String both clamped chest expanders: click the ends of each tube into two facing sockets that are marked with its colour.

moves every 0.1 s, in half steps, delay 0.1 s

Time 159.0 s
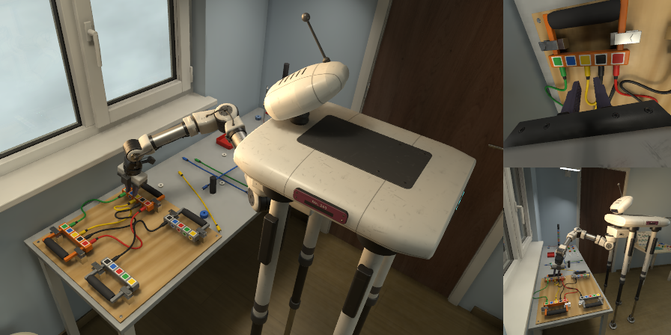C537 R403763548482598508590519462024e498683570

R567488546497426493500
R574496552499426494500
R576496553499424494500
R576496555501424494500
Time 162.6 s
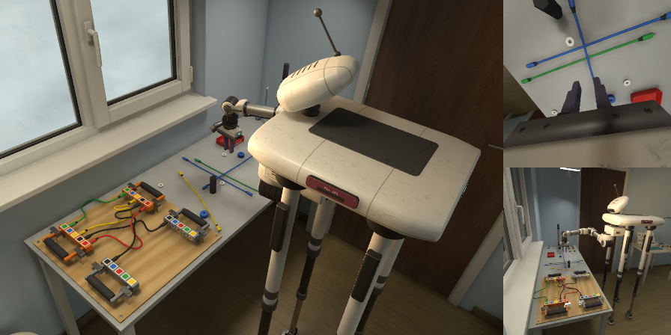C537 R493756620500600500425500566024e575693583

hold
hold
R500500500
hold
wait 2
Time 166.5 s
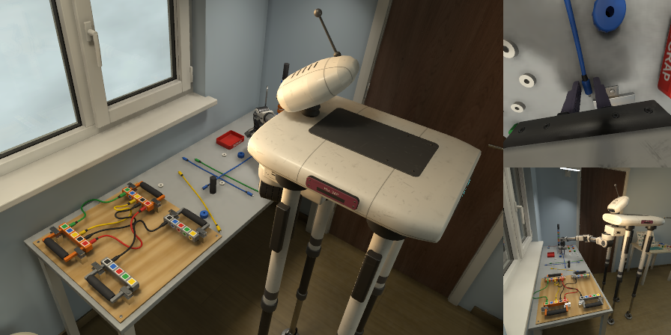C537 R530791671500600501420499560024e561716588

hold
hold
hold
hold
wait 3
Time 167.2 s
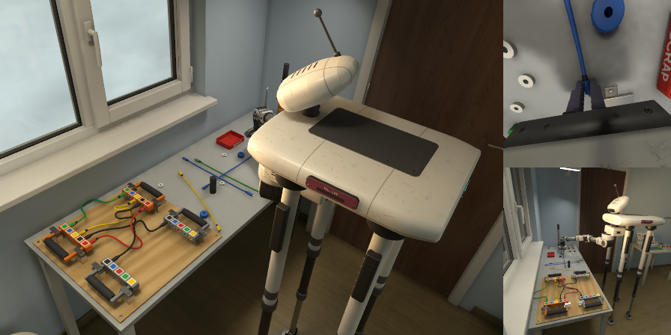C537 R530791672500600501420499560012e561716588

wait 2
R498482491
R493456486
R482412479
R476384472
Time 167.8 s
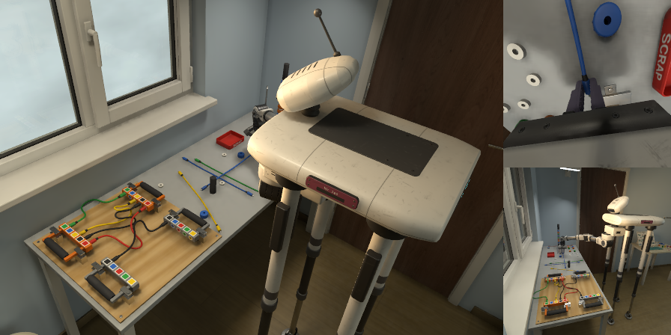C537 R529783669500600501420500560012e565711587

R471368467
R471366465498500501500
R471366465
R471366465
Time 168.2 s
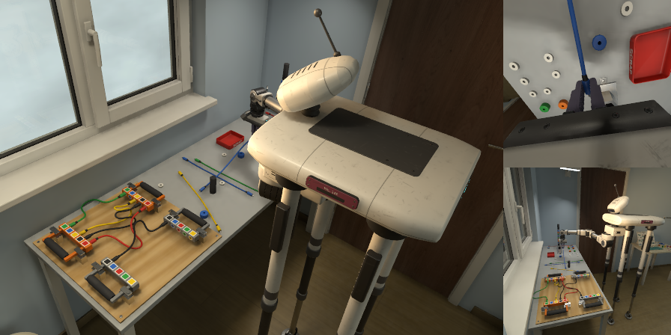C537 R523756662500600501420500560012e570696585

R471366465
R471366465
R471366467
R471366467
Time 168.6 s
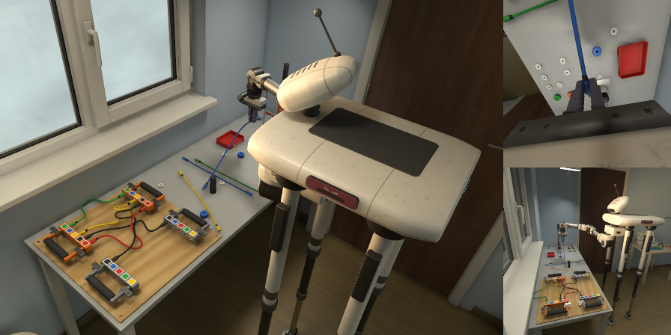C537 R518729655500600501420500560012e570683583

R469366464500502502500
R466370459500506502500
R455390446500522500500
R443414435498538500500
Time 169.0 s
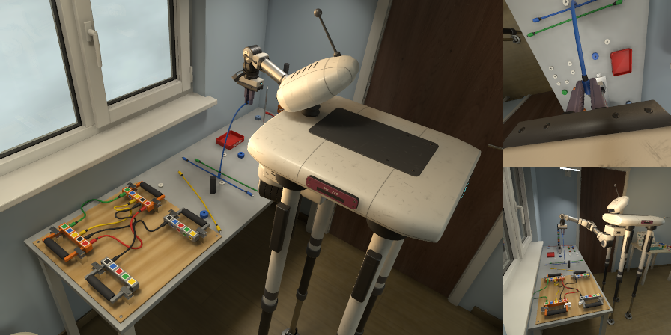C537 R511704647500600501424499565012e566670580

R436452430498552500500e490476491
R436482430498558500500e496496499
R438500432500562500500e498498500
R438500432500562500500e493500503
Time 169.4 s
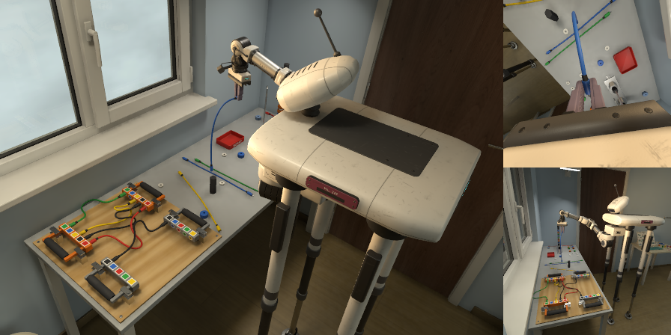C537 R498698633501600500453500589012e564666578

R436500432500562500500e488504506
R436500432500562502500
R438500432500562502500
R438498430500562500500
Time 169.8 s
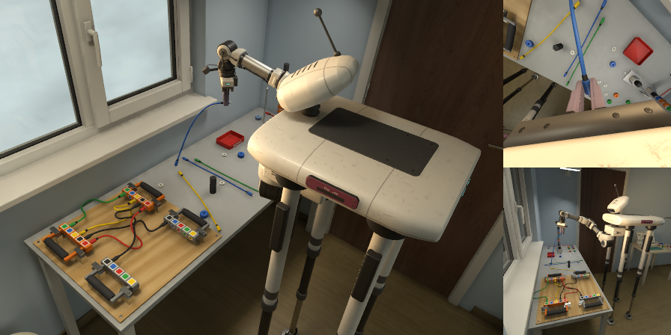C537 R487698621500600501489499599012e562666579

R436500432500562500500e470496505
R433500433500562500500e465500508
R433502435498562500500e462494504
R433498435498564500500e454496506
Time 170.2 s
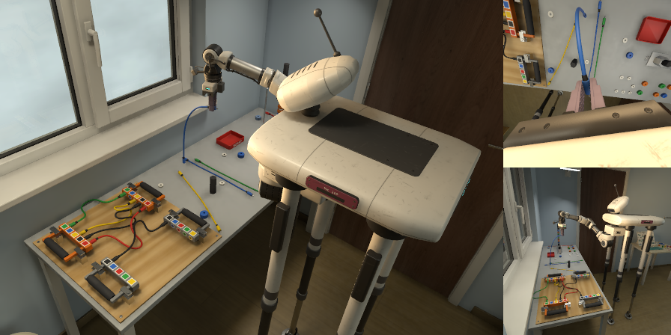C537 R474698607501600500532499595012e557664579

R429500434496562499500e447498506
R426500438496562499500e440502509
R424500439494562499500e435502507
R422498439494562499500e434498501
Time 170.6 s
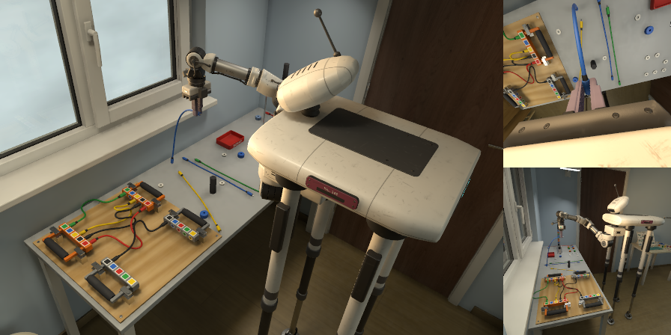C537 R458698592501600497572502569012e543663581

R419498440494562501500e430502500
R417498442494562501500e428508502
R414500445491562502500
R412500445491560502500e430508494
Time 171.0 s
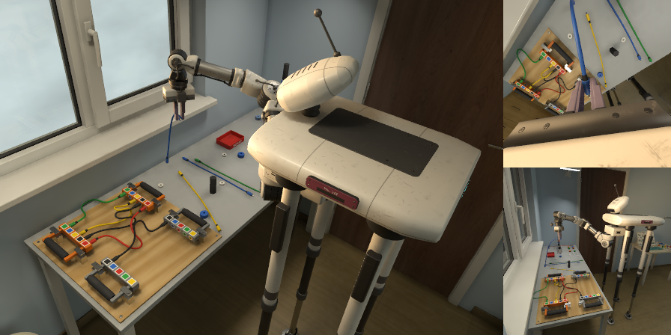C537 R441697580499600491594504532012e528663580

R412500445491560504500e432512492
R412500445493560504500e432512490
R412498447493562504500e430518490
R412498447492562506500e436510485
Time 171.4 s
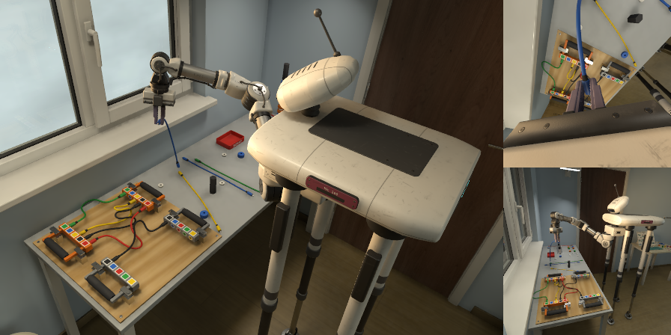C537 R426697571493599487600507496012e518665579

R410500444492560506500e436514483
R410500444494558507500e435514479
R405504431492552508500e434512474
R404508420489544512500e435506469
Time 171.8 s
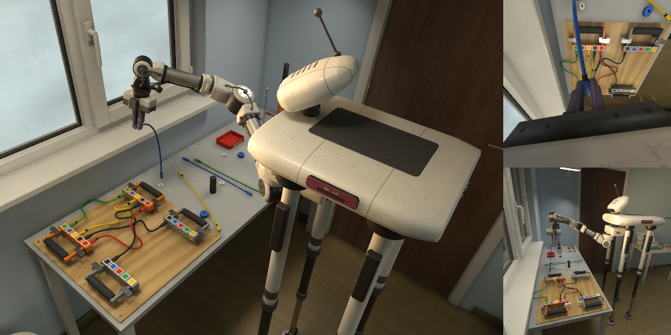C537 R407697559483598487589509456012e504668576

R408514409487528513500
R416522404485514513500
R420532403485504513500
R424542404486498515500
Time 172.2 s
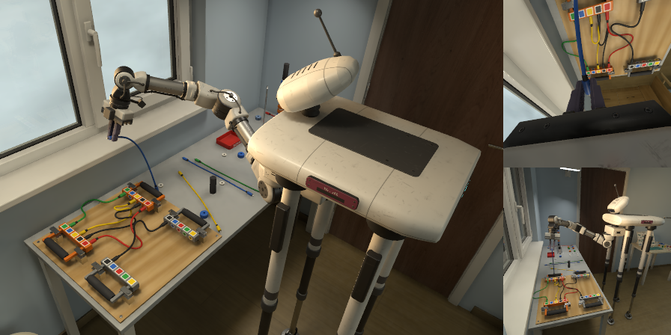C537 R389701541473594481579511440012e491670569

R430558412488496516500
R434570421490498516500
R440584431492498515500
R446594440497498512500
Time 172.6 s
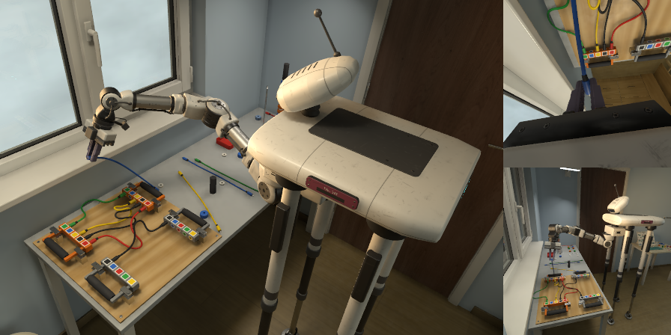C537 R375712524464589473579514440012e481678565

R455606455502498509500
R461612464506500508500
R469616472509502504500
R474618480515502499500
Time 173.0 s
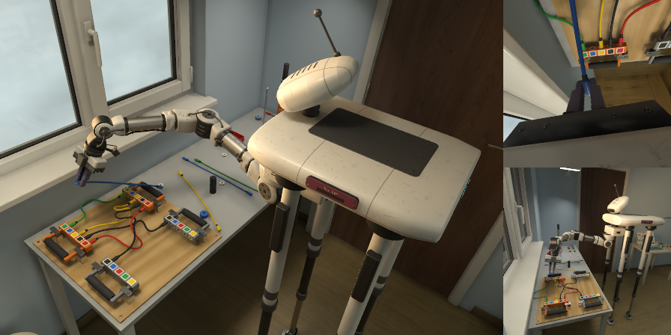C537 R365737514459588475578520441012e473689561

R478620487524504493500
R483620492534508487500
R490608498539512480500
R495594503542514477500
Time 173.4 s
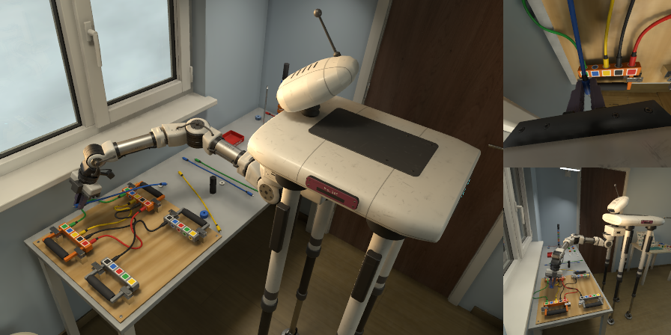C537 R362758512464593492578525442012e467693554

R497572505536512480500
R499552504528508484500
R501526502516504491500
R502510500
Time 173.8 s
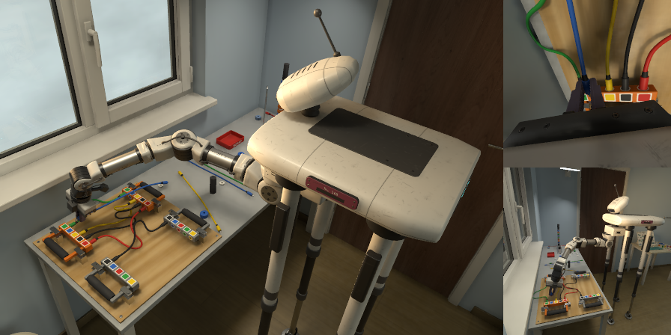C537 R361772512477596516577528442012e457697539

hold
R500500500
hold
hold
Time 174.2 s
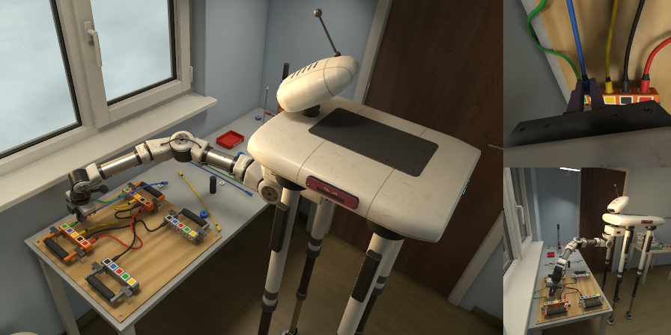C537 R361773512477596517577528443012e456698537

hold
R499500498
hold
hold
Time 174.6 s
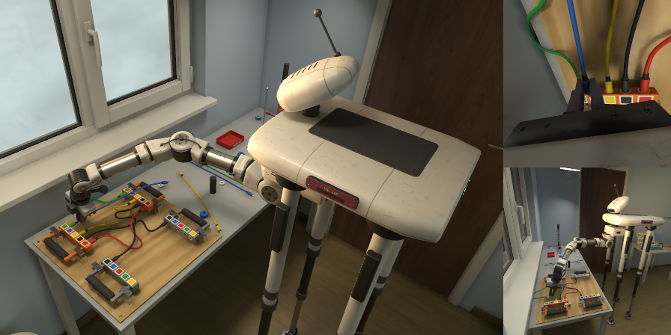C537 R361773512477596517577528443012e456698537

hold
hold
hold
hold
hold
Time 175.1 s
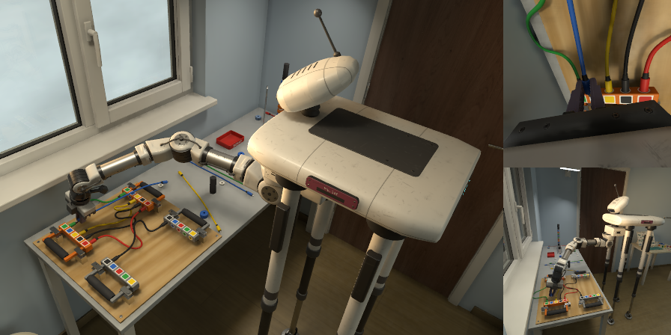C537 R361773512477596517577528443012e456698537

R500520500
R498542500
R494550492
R489536487500502500500
R486518480
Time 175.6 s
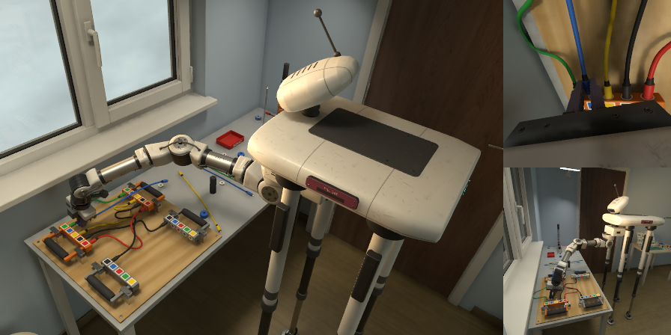C537 R361779512478596517577528443012e455702535

R486506480
R487502476498498501500
R484498470
R482496461495498505500
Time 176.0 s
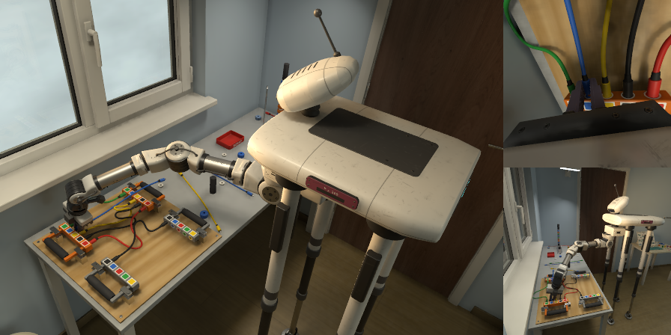C537 R359782509478596517577528442012e453705530

R480496454
R483498459492496506500
R486498464
R491496475495496505500
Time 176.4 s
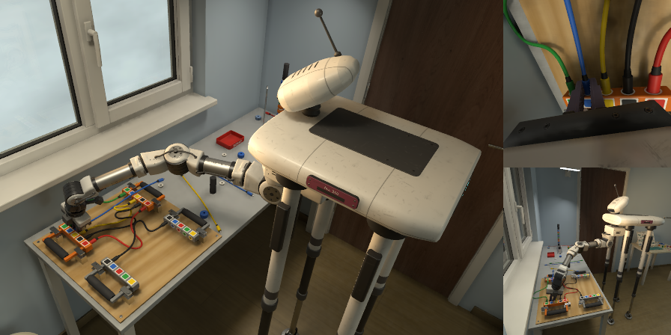C537 R358782508478596518576528442012e452705528

R495496486
R500496498498498501500
R505496505
R503496505
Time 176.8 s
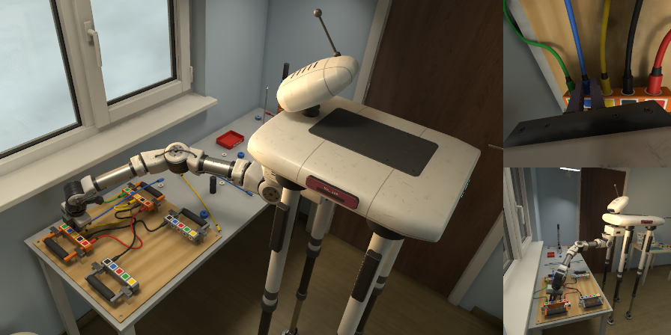C537 R358782508478596518577528442012e453705529

R503496503
hold
hold
R502498500500500500500 B500500500
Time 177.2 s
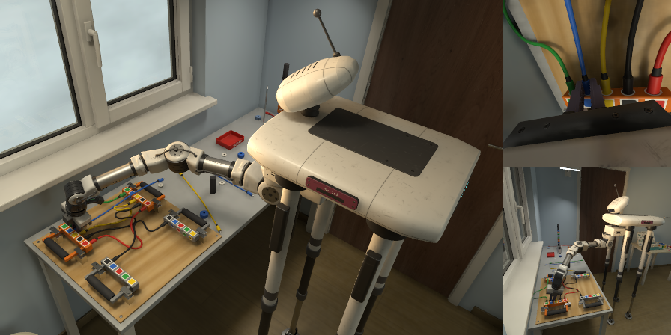C537 R358782508477596516577528442012e453704530

R501498502
hold
hold
R500500500
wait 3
R500500500500500500510
R500500500500500500509
hold
hold
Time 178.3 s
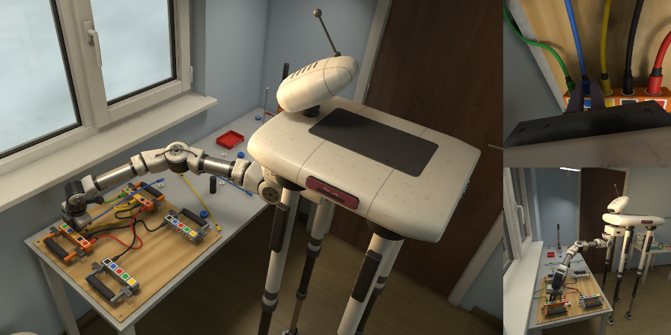C537 R358782508477596516577528442012e453705530

hold
hold
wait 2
R508476500
R518450502500500500513
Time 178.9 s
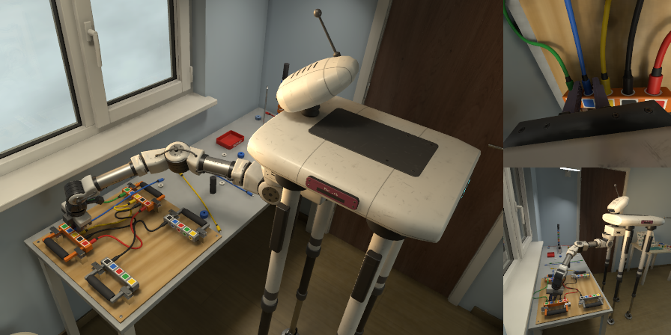C537 R358782508477596516577528442021e453704530

R536420513
R558412526498502500500
R578422551496502501500
R592442571493504503500
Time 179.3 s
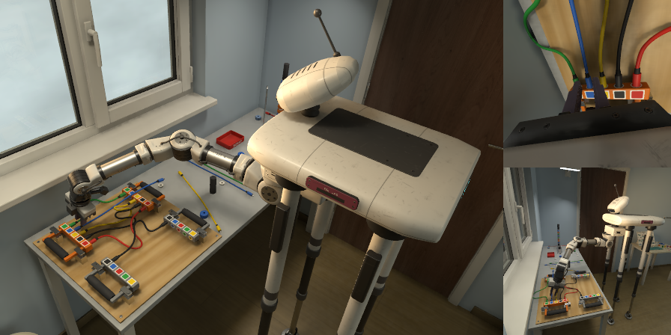C537 R364768510477596516576529442021e457694539

R599466585493504504500
R601480587491502504500
R604492590493502503500
R604500590493504503500
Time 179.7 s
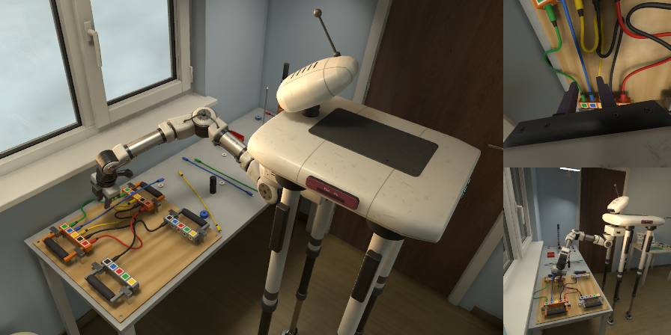C537 R386759527473596512574528439034e481682566

R604512590493504503500
R604520590493502504500
R603530588493502504500
R601536585493504504500
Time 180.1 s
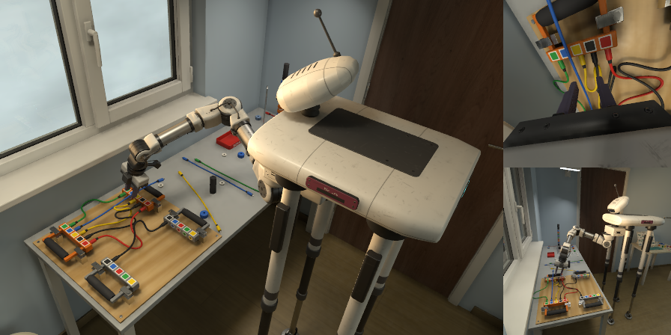C537 R404761543471595509572528437034e498680578

R598542582493504503500
R592542579493502503500
R576536563495502503500
R553526545
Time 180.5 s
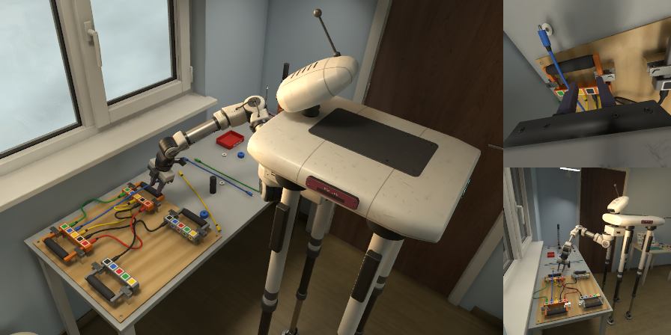C537 R426769561468595504570527434034e527684588

R526512522
hold
R500500500498500500500
hold
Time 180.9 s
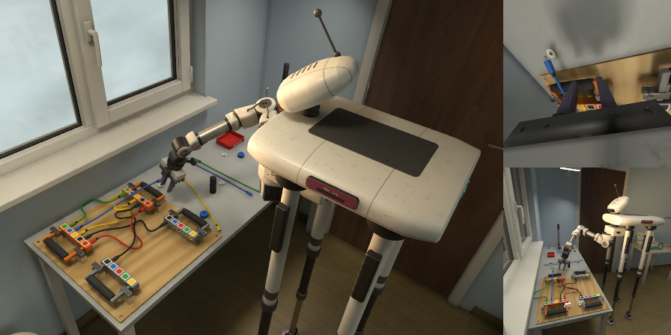C537 R431772565467594504569527433034e531685588

hold
hold
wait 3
R494502517
R484504535
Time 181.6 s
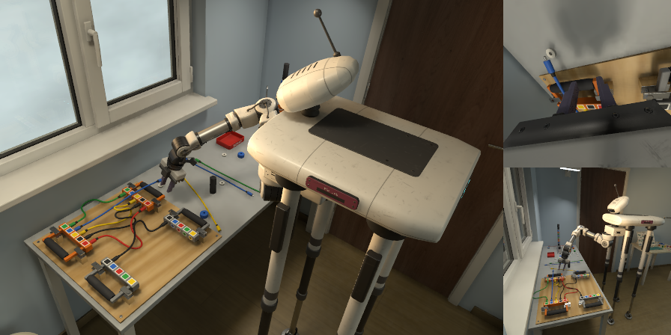C537 R431772565467594503569526433034e531685589

R471506561
R464508576
R462518575
R465528562
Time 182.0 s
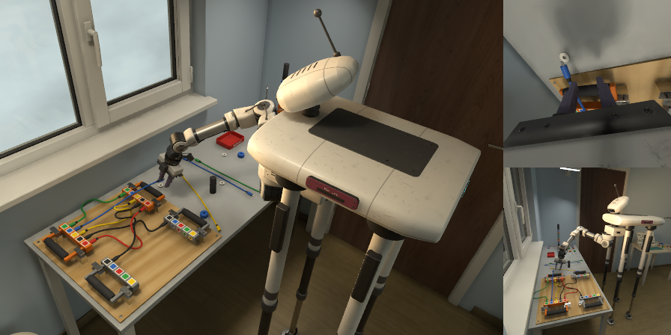C537 R426773576467594503569526433034e529688589

R473536535
R482536514
R491524502
hold
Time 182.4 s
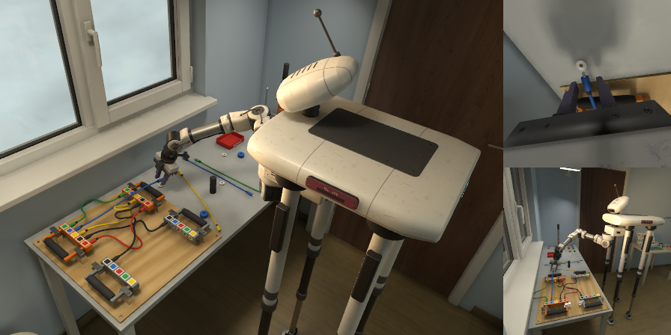C537 R420779584467594503569526433034e524695590

hold
hold
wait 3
R500500500500498500466
hold
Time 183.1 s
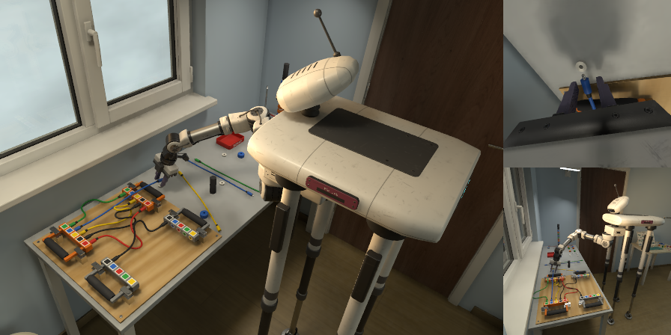C537 R420780584467594503569527433034e524695590

R500500500500500500500
hold
hold
hold
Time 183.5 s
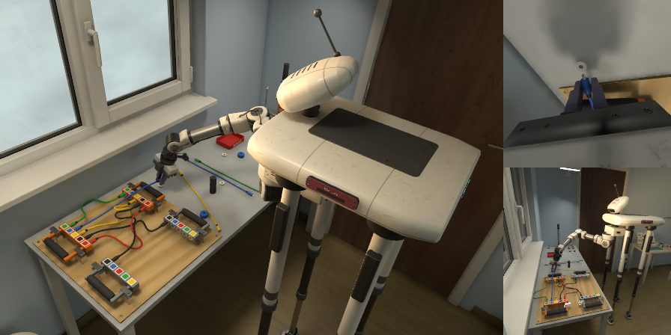C537 R420780584467594503569527433013e524695590

hold
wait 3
R495490497505498495500
R492478492511496490500
R485462484518494486500
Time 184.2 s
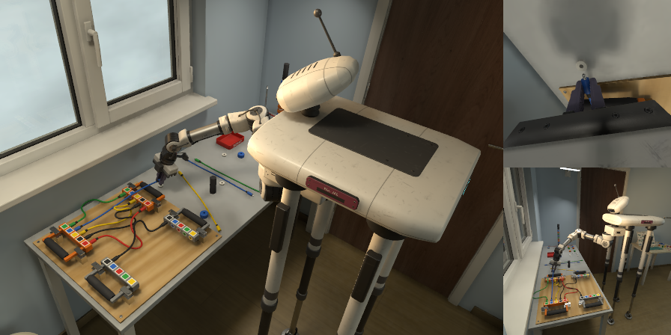C537 R419778584470595506571527435012e521693589

R479454475523492483500
R459458454520494486500
R441472435513496489500
R428486420
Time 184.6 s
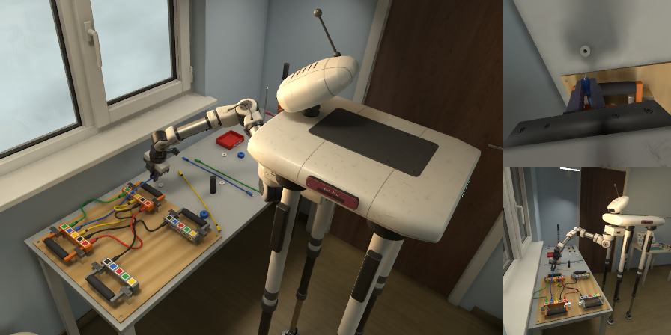C537 R412771576479596517576527441012e508685583

R423496414502498499500
R424500412
R425504415
R428518420
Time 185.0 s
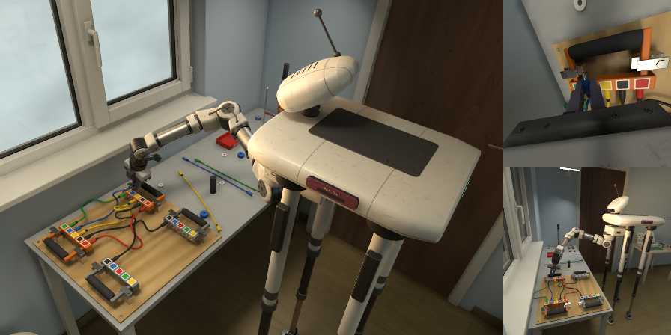C537 R399770561480596518577527442012e495686577

R440536433
R462548460
R485550484
R498534500
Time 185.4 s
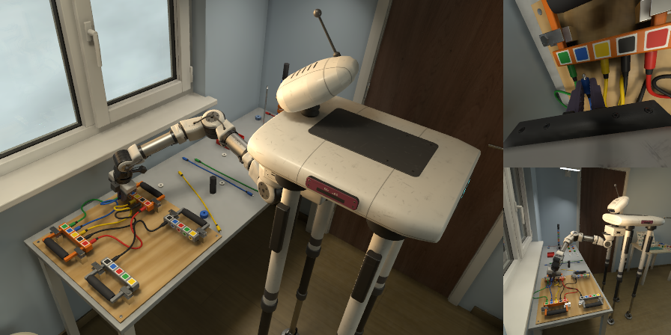C537 R389777549480596518577527442012e481692569

R502516500
hold
hold
R500500502
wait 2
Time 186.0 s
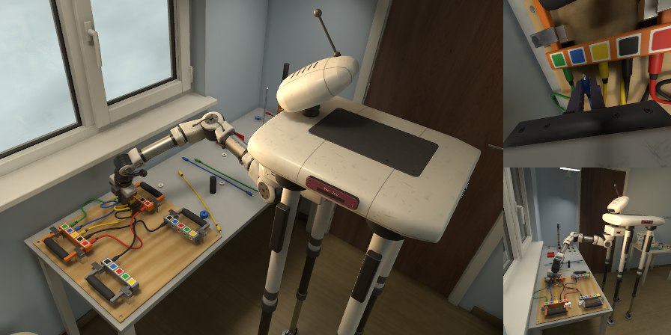C537 R389780549479596518577527442012e480694569

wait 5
R500504502
hold
hold
hold
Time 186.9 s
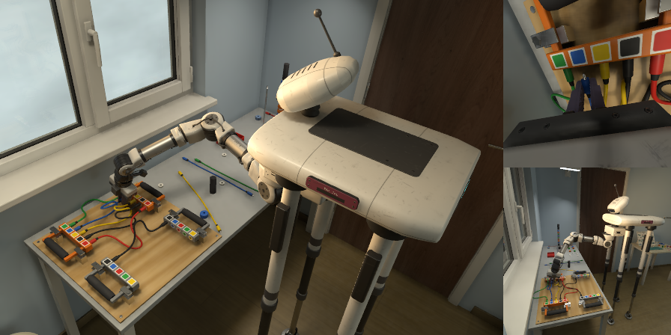C537 R389780549479596518577527442012e480694569

R506508508
R513514515500500500500
R516514520
R513506522
R513502524
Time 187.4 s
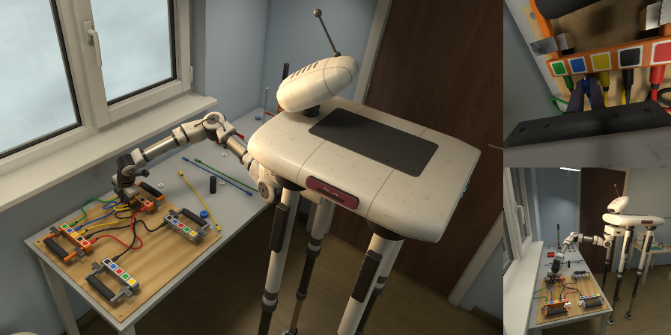C537 R391782552479596517577527442012e483695571

R517502533503502497500
R521502542507504496500
R524504549
R524504547
